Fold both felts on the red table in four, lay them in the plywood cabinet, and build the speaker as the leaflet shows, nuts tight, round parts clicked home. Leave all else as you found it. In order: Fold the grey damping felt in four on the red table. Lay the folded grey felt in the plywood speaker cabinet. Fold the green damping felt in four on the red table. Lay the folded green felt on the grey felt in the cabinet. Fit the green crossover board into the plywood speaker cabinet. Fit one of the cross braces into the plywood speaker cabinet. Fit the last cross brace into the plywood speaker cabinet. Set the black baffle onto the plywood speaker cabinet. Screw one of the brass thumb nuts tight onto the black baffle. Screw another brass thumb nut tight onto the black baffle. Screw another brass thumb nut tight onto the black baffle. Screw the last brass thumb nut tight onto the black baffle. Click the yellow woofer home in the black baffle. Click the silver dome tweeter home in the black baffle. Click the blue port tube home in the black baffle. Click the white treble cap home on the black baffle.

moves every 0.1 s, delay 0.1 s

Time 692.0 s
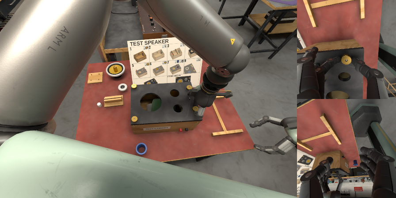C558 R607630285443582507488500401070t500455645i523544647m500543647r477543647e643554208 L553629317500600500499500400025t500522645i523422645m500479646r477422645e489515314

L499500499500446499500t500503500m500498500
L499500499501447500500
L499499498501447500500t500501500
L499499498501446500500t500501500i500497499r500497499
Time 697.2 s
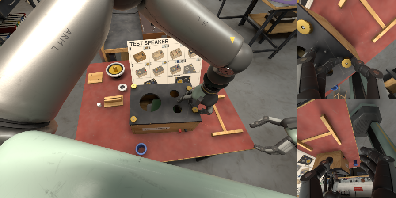C558 R607630285443582507488500401070t500455645i523544647m500543647r477543647e643554207 L553630317500600500569500428017t500519643i523422645m500484645r477423645e487519317

hold
hold
L497499499500503500500
L497499499500508500500m500551458
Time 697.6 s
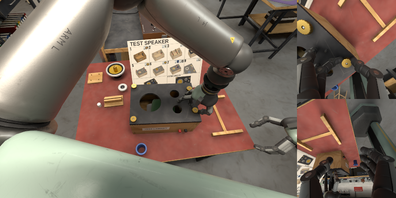C558 R607630285443582507488500401070t500455645i523544647m500543647r477543647e643554207 L553630317500600500569500427017t500519643i523422645m500484645r477423645e488519317

L495499496499512501500t500467478m500540465
L497498499500514500500t500471482m500533474
L497499499500512500500t500508505i500476484m500486509r500475484
L497499500500506500500t500505505
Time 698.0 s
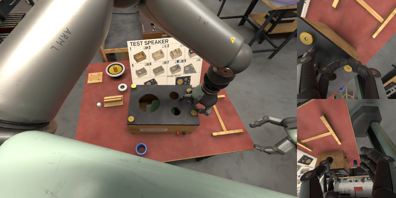C558 R607630285443582507488500401070t500455645i523544647m500543647r477543647e643554207 L554629317500600500556500417000t500511640i523422645m500500639r477423645e488517316

Lt500496500i500483489m500503500r500483489
Lt500502502i500493495m500493502r500493494
L499499499i500497497
Lt500507502m500489503
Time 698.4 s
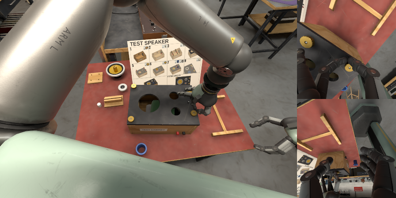C558 R607630285443582507488500401070t500455645i523544647m500543647r477543647e643554207 L553629317500600500551500414000t500513644i523399631m500495644r477399631e488517315

L500499500t500511501i500498499m500490501
L501499499t500515501m500489501
L501499497t500514500m500488500
L501499496t500508499
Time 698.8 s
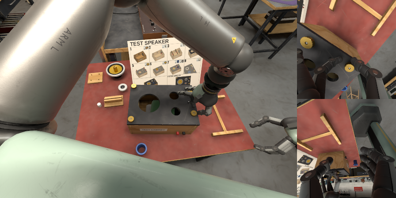C558 R607630285443582507488500401070t500455645i523544647m500543647r477543647e643554207 L554629317500600500551500414023t500522646i523397628m500481646r477398629e489517315

L501499495t500502499
L501499496
L501499497
L500499497
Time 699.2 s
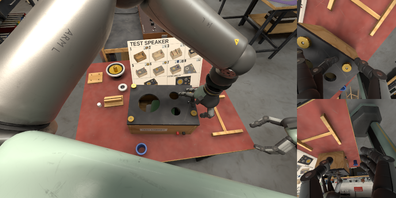C558 R607630285443582507488500401070t500455645i523544647m500543647r477543647e643554207 L555629315500600500552500414039t500529645i523397629m500473646r477398629e490517315

hold
L496499497
L492499496
L490499495
